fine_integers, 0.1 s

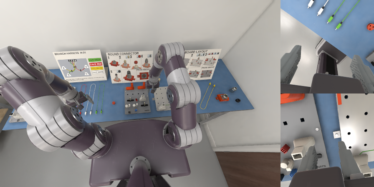R 445 -143 117, 0 -1 -100, -1 -100 1, 41. L 306 345 226, 0 0 -100, 45 -89 0, 94. Base. Camera 8 -5 868, 49 -5 -87, -9 -100 0
44549,-14346,11678,31350,-86,-32,4119,30603,34463,22620,-30564,-7219,13,9400,0,0,0

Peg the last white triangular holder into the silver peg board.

43060,-9363,11078,31443,-64,-69,4119,30601,34479,22615,-30580,-7222,11,9400,-6,12,1
